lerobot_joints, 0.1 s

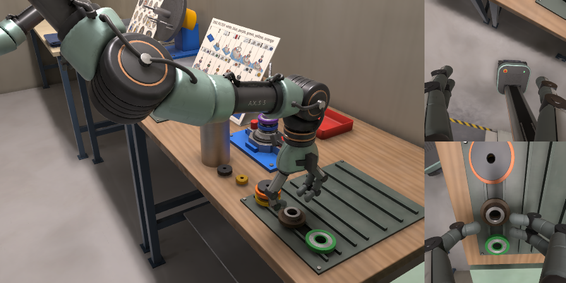R joints 6 42 65 43 -77 3, 410 -564 59, 0 0 -100, 94 -34 0, 40, tips 0 -29 130, 12 27 130, -12 28 131. L joints 10 5 105 5 -115 91, 458 259 180, 0 0 -100, 0 -100 0, 126, tips 0 75 145, 12 -74 147, -12 -74 147. Torso joints 928. Base. Camera -168 -852 550, 66 58 -48, 64 -76 -3
{"right_j1.pos": 6.1, "right_j2.pos": 42.4, "right_j3.pos": 64.6, "right_j4.pos": 43.3, "right_j5.pos": -77.3, "right_j6.pos": 2.6, "right_grip.pos": 32, "right_thumb_x.pos": 0.0, "right_thumb_y.pos": -29.5, "right_thumb_z.pos": 130.0, "right_index_x.pos": 11.5, "right_index_y.pos": 27.4, "right_index_z.pos": 130.4, "right_middle_x.pos": -11.5, "right_middle_y.pos": 27.7, "right_middle_z.pos": 130.6, "left_j1.pos": 10.5, "left_j2.pos": 4.7, "left_j3.pos": 104.7, "left_j4.pos": 5.1, "left_j5.pos": -115.1, "left_j6.pos": 91.3, "left_grip.pos": 100, "left_thumb_x.pos": 0.0, "left_thumb_y.pos": 75.1, "left_thumb_z.pos": 145.4, "left_index_x.pos": 11.5, "left_index_y.pos": -74.1, "left_index_z.pos": 146.5, "left_middle_x.pos": -11.5, "left_middle_y.pos": -74.1, "left_middle_z.pos": 146.5, "t1.pos": 927.5, "forward.pos": 0.0, "left.pos": 0.0, "turn_left.pos": 0.0}

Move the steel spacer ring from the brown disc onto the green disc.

{"right_j1.pos": 6.3, "right_j2.pos": 42.1, "right_j3.pos": 64.0, "right_j4.pos": 43.1, "right_j5.pos": -77.0, "right_j6.pos": 2.3, "right_grip.pos": 34, "right_thumb_x.pos": 0.0, "right_thumb_y.pos": -30.3, "right_thumb_z.pos": 129.3, "right_index_x.pos": 11.5, "right_index_y.pos": 29.1, "right_index_z.pos": 131.2, "right_middle_x.pos": -11.5, "right_middle_y.pos": 29.6, "right_middle_z.pos": 130.8, "left_j1.pos": 10.5, "left_j2.pos": 4.7, "left_j3.pos": 104.7, "left_j4.pos": 5.1, "left_j5.pos": -115.1, "left_j6.pos": 91.3, "left_grip.pos": 100, "left_thumb_x.pos": 0.0, "left_thumb_y.pos": 75.2, "left_thumb_z.pos": 145.4, "left_index_x.pos": 11.5, "left_index_y.pos": -74.1, "left_index_z.pos": 146.5, "left_middle_x.pos": -11.5, "left_middle_y.pos": -74.1, "left_middle_z.pos": 146.5, "t1.pos": 927.5, "forward.pos": 0.0, "left.pos": 0.0, "turn_left.pos": 0.0}
